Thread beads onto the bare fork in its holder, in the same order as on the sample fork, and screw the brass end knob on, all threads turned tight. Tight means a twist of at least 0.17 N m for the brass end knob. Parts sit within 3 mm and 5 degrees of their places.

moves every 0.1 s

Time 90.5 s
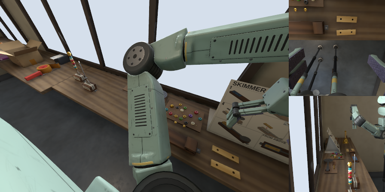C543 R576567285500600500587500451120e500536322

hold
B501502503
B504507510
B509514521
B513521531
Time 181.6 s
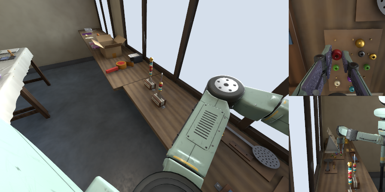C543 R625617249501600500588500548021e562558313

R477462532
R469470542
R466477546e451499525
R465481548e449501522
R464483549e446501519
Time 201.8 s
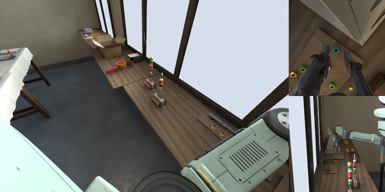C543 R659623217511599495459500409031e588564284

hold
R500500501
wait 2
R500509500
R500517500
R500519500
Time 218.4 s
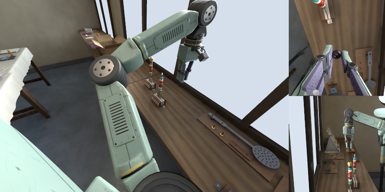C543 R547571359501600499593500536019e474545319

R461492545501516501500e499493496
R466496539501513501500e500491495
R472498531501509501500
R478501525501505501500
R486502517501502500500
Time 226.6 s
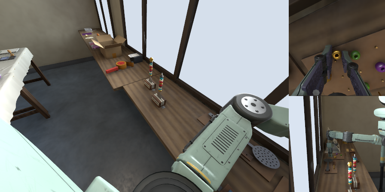C543 R654633254500600500515500401020e577566301

R498472501
R496462504
R487459513500499500500
R475460526500496500500
R464465537500493500500
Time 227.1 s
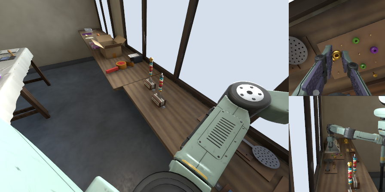C543 R648613260501600500517500401020e570556306

R457474544500490501500
R455481546500488501500
R455483546500488501500
R454482547500488501500
R454482547500488502500
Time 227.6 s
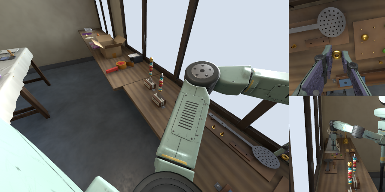C543 R624601284501600500537500407020e542549322

R455483546500488501500e445491514
R454483546500488501500e444492510
R453482548500487501500e444494507
R455483547499488501500e448495503
R456483546500488501500e451497500
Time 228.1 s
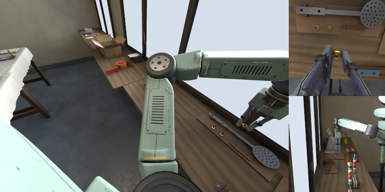C543 R599591310501600500557499418020e511546327

R455482546500488501500e453498497
R454482547500488501500
R454483547500488501500
R455483546500488501500
R454482548501487501500
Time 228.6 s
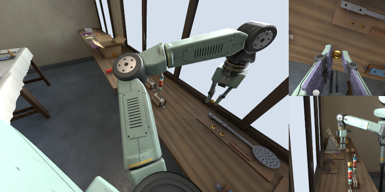C543 R574581335500600499574499433020e488545324

R455482547501488500500
R456483546501488500500
R455483546500488501500e481494490
R455483547500488501500
R455485547501488501500
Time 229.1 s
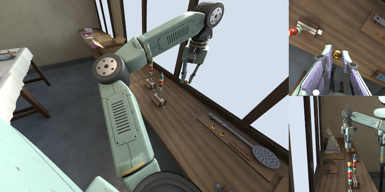C543 R549571360501600499588499452020e476544319

R456489546501488501500
R460493541501489500500
R467497534501492500500
R474500527501495501500
R481501521
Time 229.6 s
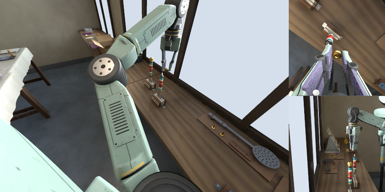C543 R529568380501600499595499467020e474544318

R489501513
R496501506
hold
hold
R500500500
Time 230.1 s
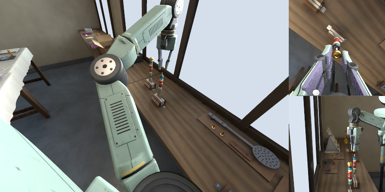C543 R526568383500600500595500468020e475544319

R499503499
R499509497
R499512497
R499512499
R499511500
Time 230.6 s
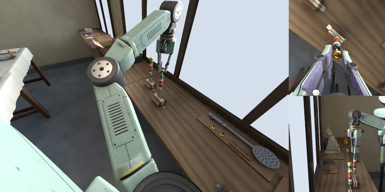C543 R526572382500600500595500468020e472546318

R500509500
R500509500
R500510500
R500509500
R500506500
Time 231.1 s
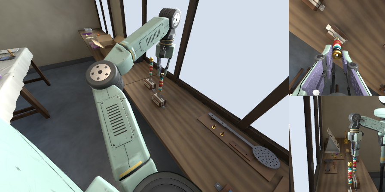C543 R526578382500600500595500468020e470549319

R500504500500499500512
hold
R500500500500500500500
hold
hold
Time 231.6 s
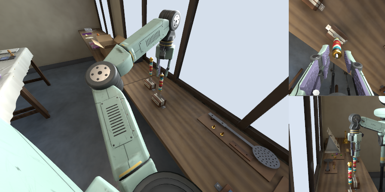C543 R526579382500600500595500468032e470549319

hold
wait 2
R502487498500500500503
R505476494500499500500
R516475483500496500500
R527483471500491500500
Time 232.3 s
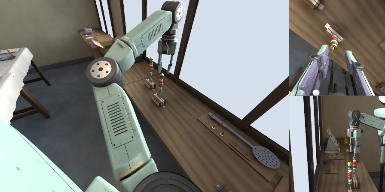C543 R529571379500600500596500471035e472545318

R536495461500485500500e501488495
R540507455500481500500
R543514452500479500500
R544517452499478499500
R543518453499478499500
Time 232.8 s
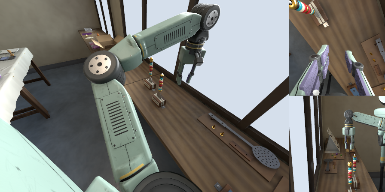C543 R548573358499600501600501501035e474540316

R542518454499479499500
R543518453499479499500e520500508
R543519452499479499500e526510515
R543519453499479499500e530510515
R542518454499479499500e534508514
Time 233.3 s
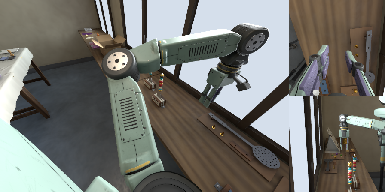C543 R574584330500600500590500544035e486541321

R543519452499478500500e540507513
R542519454500479500500e543508511
R543519453500479499500e547509509
R542518454500479499500e549510506
R543519452499478499500e553510503
